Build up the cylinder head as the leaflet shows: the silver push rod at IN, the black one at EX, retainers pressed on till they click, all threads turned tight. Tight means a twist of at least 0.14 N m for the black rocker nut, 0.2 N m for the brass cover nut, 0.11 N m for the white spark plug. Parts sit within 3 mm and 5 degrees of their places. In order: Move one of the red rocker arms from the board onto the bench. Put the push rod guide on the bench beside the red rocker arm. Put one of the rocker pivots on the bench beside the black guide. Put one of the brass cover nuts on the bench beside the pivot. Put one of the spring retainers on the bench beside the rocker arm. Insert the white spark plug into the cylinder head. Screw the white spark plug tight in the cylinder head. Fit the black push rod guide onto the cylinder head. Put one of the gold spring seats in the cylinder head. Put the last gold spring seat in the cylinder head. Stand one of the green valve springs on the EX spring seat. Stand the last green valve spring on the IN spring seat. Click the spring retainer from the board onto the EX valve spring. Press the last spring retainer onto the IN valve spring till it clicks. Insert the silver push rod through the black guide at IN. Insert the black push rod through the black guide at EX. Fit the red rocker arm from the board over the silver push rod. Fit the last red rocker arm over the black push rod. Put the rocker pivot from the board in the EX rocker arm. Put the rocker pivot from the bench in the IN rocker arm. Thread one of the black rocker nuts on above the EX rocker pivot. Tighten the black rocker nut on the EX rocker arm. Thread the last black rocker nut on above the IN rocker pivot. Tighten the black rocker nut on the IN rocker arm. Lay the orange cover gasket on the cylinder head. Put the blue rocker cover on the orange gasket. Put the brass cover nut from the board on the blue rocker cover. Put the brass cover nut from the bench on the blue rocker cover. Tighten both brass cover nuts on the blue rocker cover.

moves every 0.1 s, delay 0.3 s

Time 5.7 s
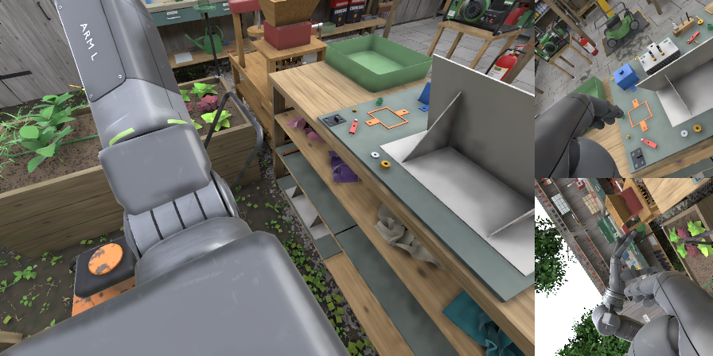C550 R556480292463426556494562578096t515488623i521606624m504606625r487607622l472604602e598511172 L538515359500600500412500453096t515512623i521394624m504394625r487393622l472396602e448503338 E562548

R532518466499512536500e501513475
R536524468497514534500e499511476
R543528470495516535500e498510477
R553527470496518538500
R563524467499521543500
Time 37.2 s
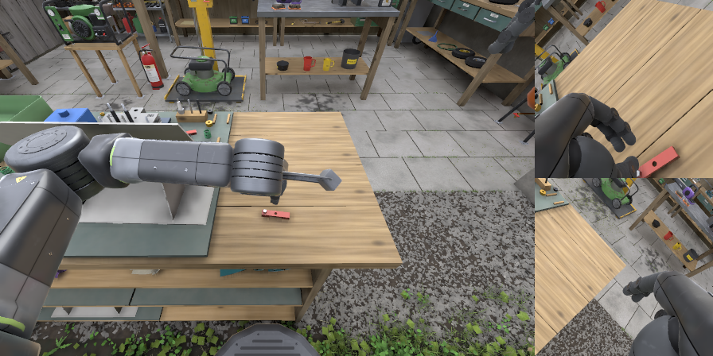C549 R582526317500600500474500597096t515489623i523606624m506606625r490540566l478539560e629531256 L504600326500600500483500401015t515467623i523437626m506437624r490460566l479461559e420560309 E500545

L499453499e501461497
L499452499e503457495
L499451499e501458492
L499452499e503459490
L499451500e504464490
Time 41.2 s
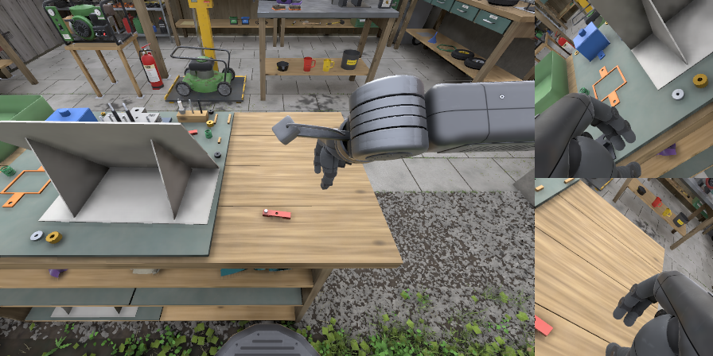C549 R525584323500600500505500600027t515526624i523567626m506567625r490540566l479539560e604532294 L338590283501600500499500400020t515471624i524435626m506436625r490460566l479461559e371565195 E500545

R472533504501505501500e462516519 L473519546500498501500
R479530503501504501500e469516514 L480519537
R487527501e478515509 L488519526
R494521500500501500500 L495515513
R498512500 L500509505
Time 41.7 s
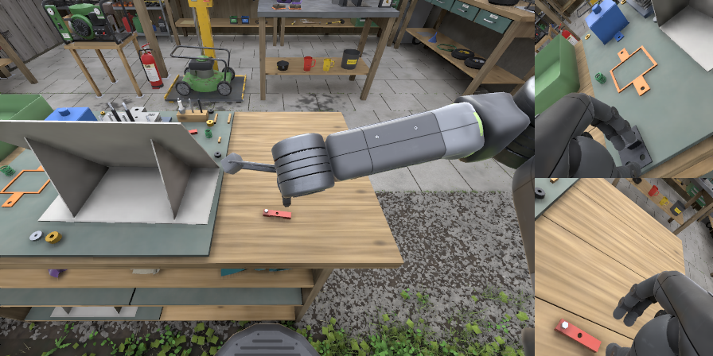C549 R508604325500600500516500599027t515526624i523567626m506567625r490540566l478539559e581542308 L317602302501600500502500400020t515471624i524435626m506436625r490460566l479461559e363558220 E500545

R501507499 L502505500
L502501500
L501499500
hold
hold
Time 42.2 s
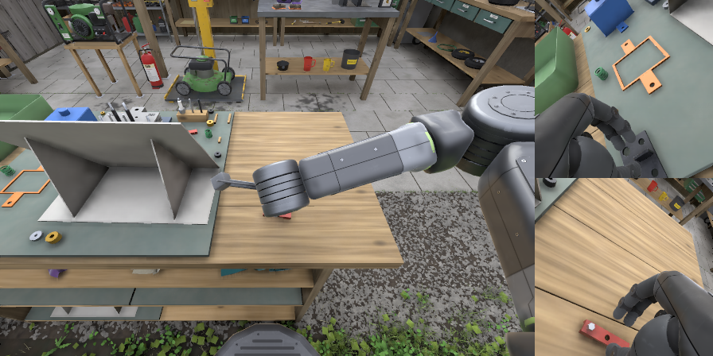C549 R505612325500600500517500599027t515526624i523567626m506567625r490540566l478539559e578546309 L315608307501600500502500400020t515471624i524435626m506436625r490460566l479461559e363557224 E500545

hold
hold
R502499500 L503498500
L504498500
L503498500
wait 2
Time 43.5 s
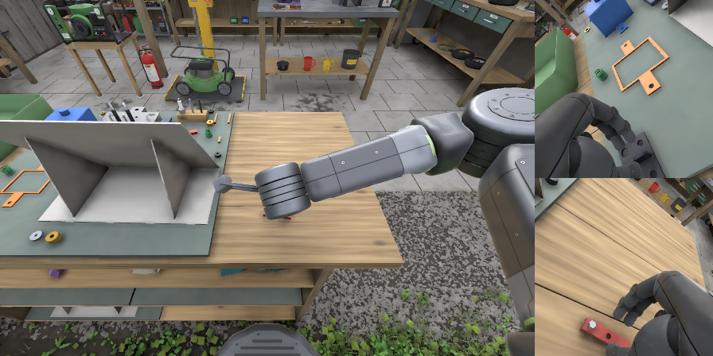C549 R505614325500600500514500599027t515526624i523567626m506567625r490540566l478539559e579548309 L315608307501600500502500400020t515471624i524435626m506436625r490460566l479461559e363557224 E500545

R501504500
R501501500
hold
Rt500504500i500495500m500497500
Rt500506500i500493500m500495500
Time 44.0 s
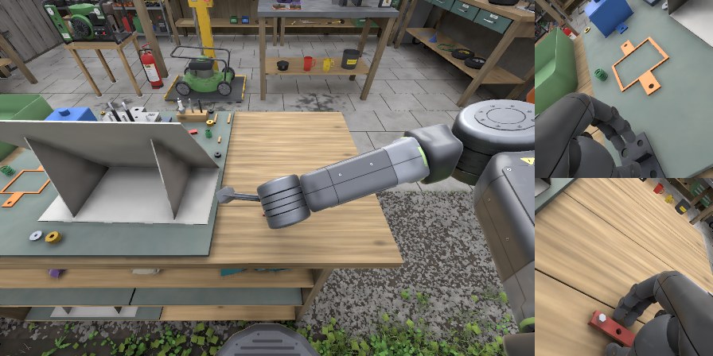C549 R505619325500600500513500599027t515526624i523567626m506567625r490540566l478539559e578551309 L315608307501600500502500400020t515471624i524435626m506436625r490460566l479461559e363557224 E500545

Ri500493499m500495500
Rt500505500i500493499m500495500
Rt500505500i500494500m500495500
Rt501500500i500499500m500495500
Rt501504499i500498499m500499499
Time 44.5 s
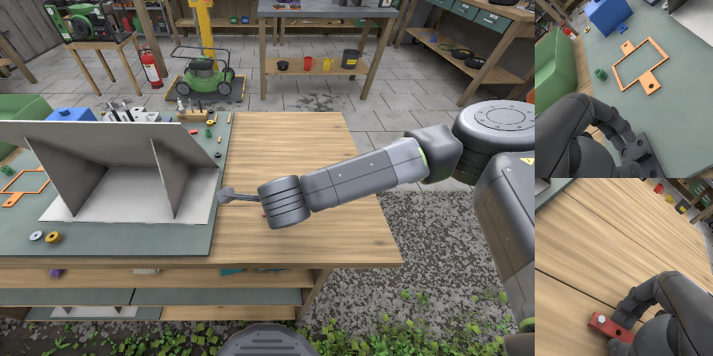C549 R505619325500600500513500599015t515531625i523560626m506562625r490540566l478539559e579551309 L315608307500600500502500400020t515471624i524435626m506436625r490460566l479461559e363557224 E500545

Rt502512497i499495498m500497498r500500498l501500499
Rt502518494i499492497m500495497r500500497l501500497
Rt502519494i498491497m500493497r500500497
Rt501518494i498490497m500491497r500500497l501500497
R501498500i498489496m499491496r500500497
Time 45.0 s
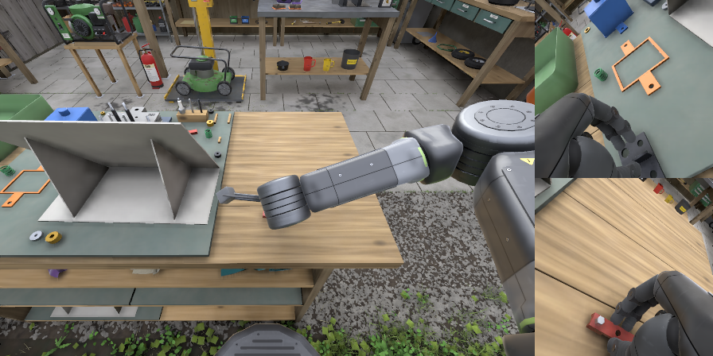C549 R505619325500600500513500599012t515533625i524559626m506560625r490540564l479539558e579551309 L315608307500600500502500400020t515471624i524435626m506436625r490460566l479461559e363557224 E500545

Rr500500497l500501498
R501498500t502518494r500500497l500500498
hold
Ri498491497r500501498l500501498
hold
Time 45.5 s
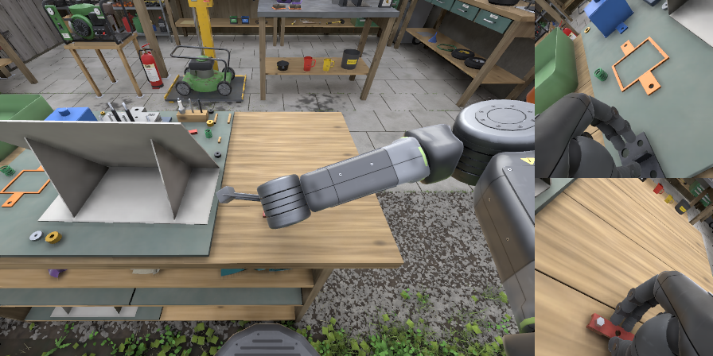C549 R505619325500600500513500599011t514533625i524558625m506559625r490540560l479540554e579551309 L315608307500600500502500400020t515471624i524435626m506436625r490460566l479461559e363557224 E500545

Rt502510497i499495499m500496499l500500499
Rt501503499i500498499m500499499r500499500l500499501
Rt500499500i500500499m500501500r500499501
Rt500498500i500501500
Rt500498500i500502500m500502500
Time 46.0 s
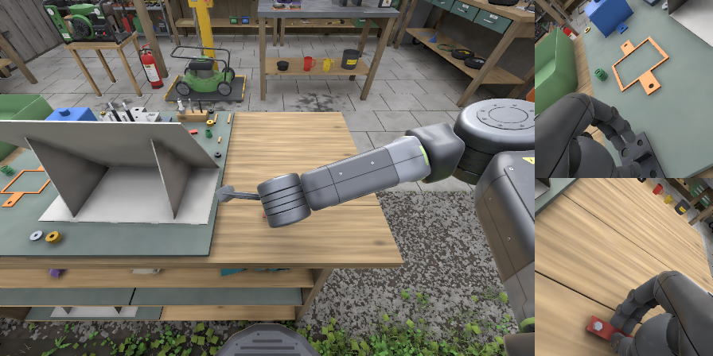C549 R505618325500600500513500599004t514538623i523555625m506557624r490541558l479540552e579550309 L315608307501600500502500400020t515471624i524435626m506436625r490460566l479461559e363557224 E500545

Rt500497500i500502500m500502500
Rt500493501i500507500m500506500r500500501l501500501
Rt501489501i500509500m500507500r500500502l501500503
Rt501488501m500506501r499501505l500500503
Rt501490501i500504501m500504501l500500503
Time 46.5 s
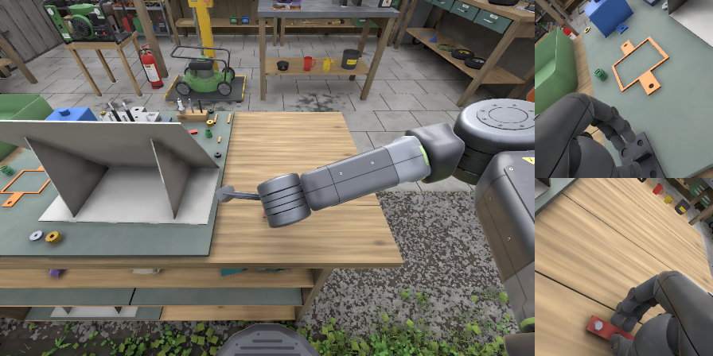C549 R505618325500600500513500599011t514535623i524559625m506561624r491540559l479539554e579550309 L315608307500600500502500400020t515471624i524435626m506436625r490460566l479461559e363557224 E500545

Rt500498501i500502501r500501503l500500503
R501497500t500502500r500500502
R501493500r500500502l500500502
R501485500e501488500
R501479499r500500501e500485499
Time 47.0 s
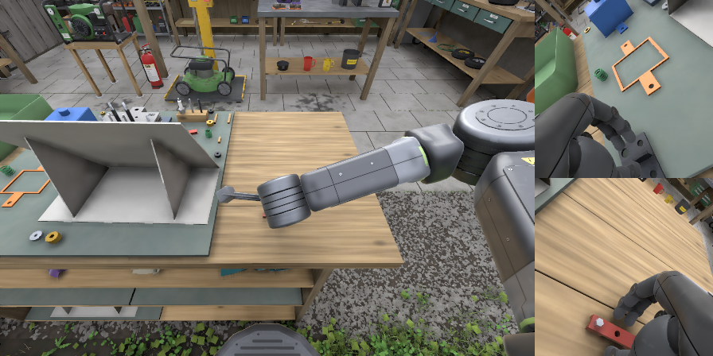C549 R505619325500600500513500599029t515524625i524567626m506568625r490540564l479539558e579550309 L315608307500600500502500400020t515471624i524435626m506436625r490460566l479461559e363557224 E500545

R501479499e500486499
R501484500
R501494500
R501501500
R501506500
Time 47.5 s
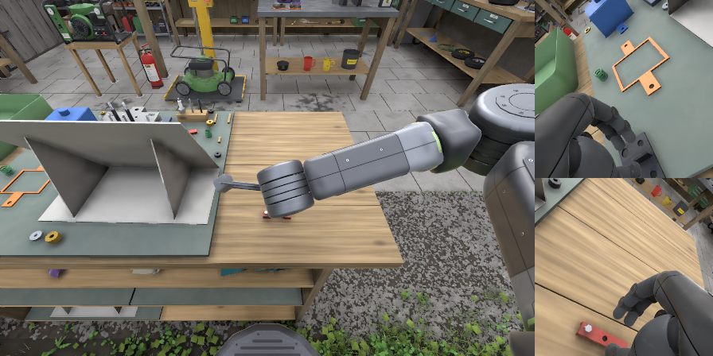C549 R505610325500600500513500599027t515525624i524568626m506568625r490540566l478539559e579544309 L315608307500600500502500400020t515471624i524435626m506436625r490460566l479461559e363557224 E500545

R501505500
R501502500
hold
hold
R501501499500497500500
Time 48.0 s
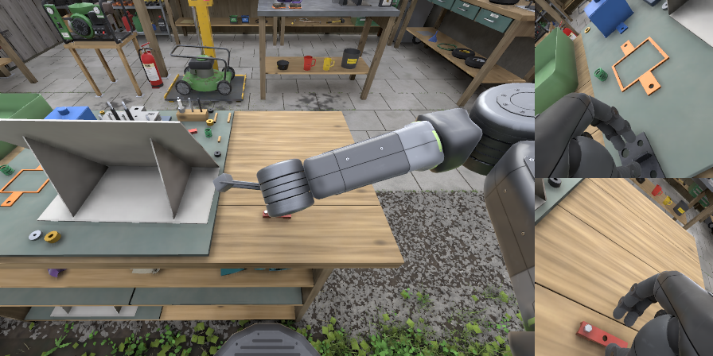C549 R505611325500600500513500599027t515525624i524568626m506568625r490540566l478539559e579545309 L315607307500600500502500400020t515471624i524435626m506436625r490460566l479461559e363557223 E500545

R500504498500495500500
R500509498499494501500
R501512498500495501500
R501513499500497500500
R501512500
R501509500
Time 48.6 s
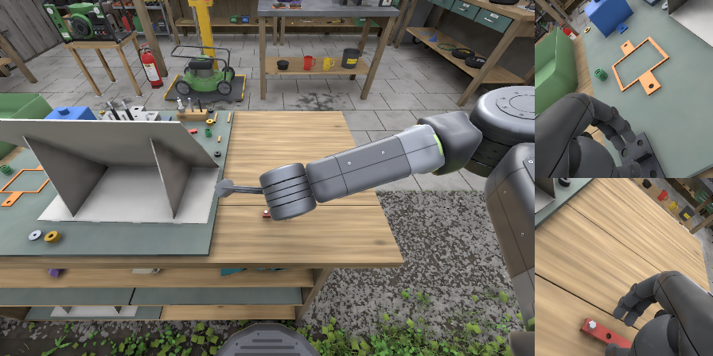C549 R505614324500600500506500600027t515525624i524568626m506568625r490540566l478539559e581547308 L315607307501600500502500400020t515471624i524435626m506436625r490460566l479461559e363557223 E500545

R501506500
hold
hold
Rt500503500i500496500m501498500
Rt500505500i500494500m501496500
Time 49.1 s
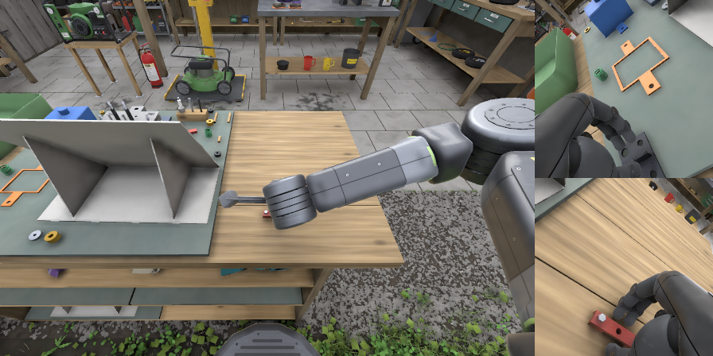C549 R505619324500600500505500600027t515525624i524568626m506568625r490540566l478539559e581550309 L315607307501600500502500400020t515471624i524435626m506436625r490460566l479461559e363557223 E500545

Ri500494500m500495500
Rt500504500i500494500m500495500
Rt500504500i500494499m500495500
Rt500504500i500493499m500495500
Rt500499500i500499500m500495500
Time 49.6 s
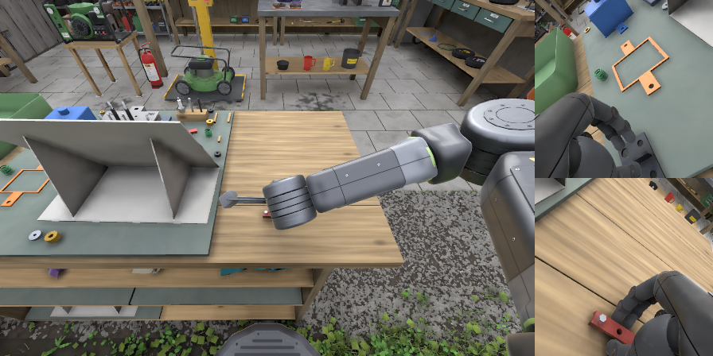C549 R505619324500600500505500600017t515530624i524561626m506562625r490540566l478539559e581550309 L315607307500600500502500400020t515471624i524435626m506436625r490460566l479461559e363557223 E500545

Rt500504499i499498499m500499499
Rt501512497i499495498m500497498r500500498l501500498
Rt502519494i499492497m499495497r500500497
Rt502518494m499493497r500500497l501500497
R501498499t502518494i498491497m499492497r500500497
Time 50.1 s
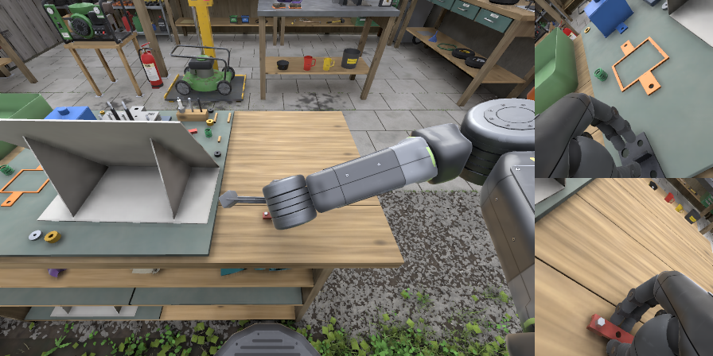C549 R505619324500600500505500600013t515530625i524558625m507559625r490540566l478539559e581550309 L315607307500600500502500400020t515471624i524435626m506436625r490460566l479461559e363557223 E500545

Ri498490497r500500497l501500498
R501498500r500500497l500500498
Rr500500497l500500498
hold
Rm500492496r500501497l500501498
